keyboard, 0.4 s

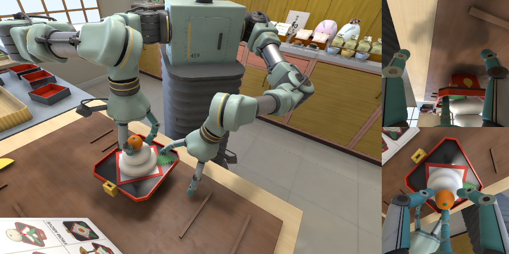R -128 345 358, 0 100 0, 12 0 99, 52, tips 0 -35 147, 29 17 146, -29 17 146. L 11 454 375, -35 93 12, 15 18 -97, 142, tips 0 82 147, 71 -41 147, -72 -41 147. Base. Camera 515, 3 63 78, 100 -5 0

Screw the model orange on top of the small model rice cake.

R> q48 L> middle 0 -1 0
